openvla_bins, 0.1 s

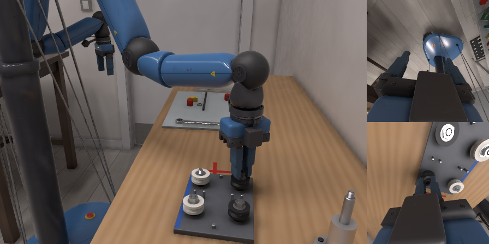R 128 106 697, 0 92 39, -95 12 -30, 16. L -359 -240 1460, 0 92 39, 58 31 -75, 94. Base. Camera 427, 0 -92 -38

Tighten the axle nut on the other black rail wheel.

128 128 128 128 170 145 0 128 128 128 128 128 128 255 128 128 128
